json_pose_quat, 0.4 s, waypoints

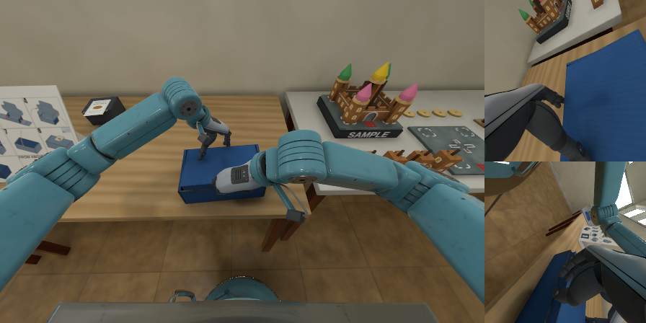R 376 21 919, 34 3 -94, -2 100 2, 24, tips 15 27 124, 21 66 125, 4 66 125. L 541 93 889, -8 22 -97, -70 68 21, 96, tips 16 11 123, 22 -103 125, 4 -103 125. Base. Head 0 52. Camera 165 0 1300, 62 0 -78, 0 -100 0
{"right": {"position": [0.376, 0.021, 0.919], "rotation": [0.172, -0.008, 0.985, 0.013], "gripper": 0.024, "thumb": [0.015, 0.027, 0.124], "index": [0.021, 0.066, 0.125], "middle": [0.004, 0.066, 0.125]}, "left": {"position": [0.541, 0.093, 0.889], "rotation": [0.003, -0.381, 0.917, 0.118], "gripper": 0.096, "thumb": [0.016, 0.011, 0.123], "index": [0.022, -0.103, 0.125], "middle": [0.004, -0.103, 0.125]}, "base": [0.000, 0.000, 0.000], "head": [0.001, 0.901]}

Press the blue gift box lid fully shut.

{"right": {"position": [0.373, -0.022, 0.944], "rotation": [0.127, 0.098, 0.986, 0.046], "gripper": 0.023, "middle": [0.004, 0.067, 0.125]}, "left": {"position": [0.543, 0.091, 0.883], "rotation": [0.017, -0.387, 0.919, 0.077], "gripper": 0.082, "thumb": [0.017, 0.003, 0.125], "index": [0.021, -0.104, 0.124]}}
